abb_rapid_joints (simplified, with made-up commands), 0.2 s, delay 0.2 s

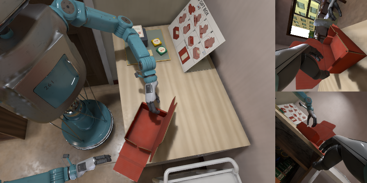R joints 20 57 -65 94 48 29 -3, 426 -200 818, 53 47 -71, 53 47 70, 48, tips 16 15 125, 21 78 125, 4 78 125. L joints 47 42 -53 98 64 -37 -46, 561 138 934, 55 -6 -83, -20 96 -20, 49, tips 15 -15 124, 21 -79 125, 4 -79 125. Torso joints 346. Base. Camera 596 -182 1704, -19 41 -89, 91 42 1
T_ROB_R: MoveAbsJ [19.7,57.1,-65.5,93.6,48.3,28.9,-2.9], v10, fine, tool0;
T_ROB_R: g_MoveTo 48.0;
T_ROB_R: Set_thumb [15.7,15.3,124.7];
T_ROB_R: Set_index [21.2,78.4,125.4];
T_ROB_R: Set_middle [4.3,78.1,125.3];
T_ROB_L: MoveAbsJ [46.8,42.3,-52.8,98.2,63.5,-37.4,-46.4], v10, fine, tool0;
T_ROB_L: g_MoveTo 49.1;
T_ROB_L: Set_thumb [14.6,-15.2,124.0];
T_ROB_L: Set_index [21.3,-79.4,125.2];
T_ROB_L: Set_middle [4.2,-79.2,125.1];
Set_torso [345.9];
Set_base [0.0,0.0,0.0];

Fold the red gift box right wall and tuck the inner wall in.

T_ROB_R: MoveAbsJ [19.8,54.4,-67.5,88.2,45.7,32.5,-1.2], v150, fine, tool0;
T_ROB_R: Set_thumb [15.6,15.2,124.7];
T_ROB_R: Set_index [21.1,77.8,125.1];
T_ROB_R: Set_middle [4.4,78.0,125.3];
T_ROB_L: MoveAbsJ [43.0,37.4,-47.3,102.2,43.5,-47.0,-18.1], v150, fine, tool0;
T_ROB_L: g_MoveTo 88.5;
T_ROB_L: Set_thumb [15.6,4.8,124.1];
T_ROB_L: Set_index [21.4,-98.0,125.2];
T_ROB_L: Set_middle [4.2,-98.9,125.1];
Set_base [0.1,0.1,0.0];
